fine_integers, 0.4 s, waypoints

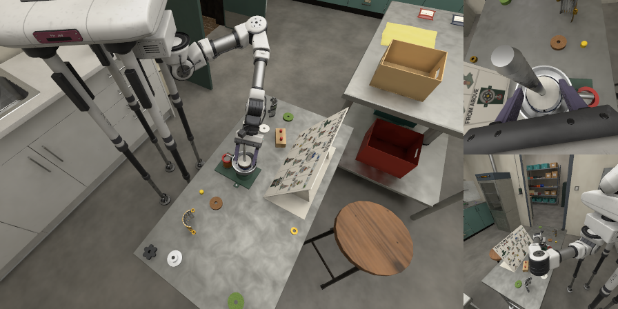R 505 -358 129, -20 -58 -79, -95 32 1, 67. Base. Camera 477 -847 928, -3 54 -84, 100 -2 -5
50480,-35826,12875,14928,-20688,5086,6677,0,0,0

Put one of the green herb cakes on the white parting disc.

50554,-35547,13745,14916,-20703,5097,6677,-9,1,-1
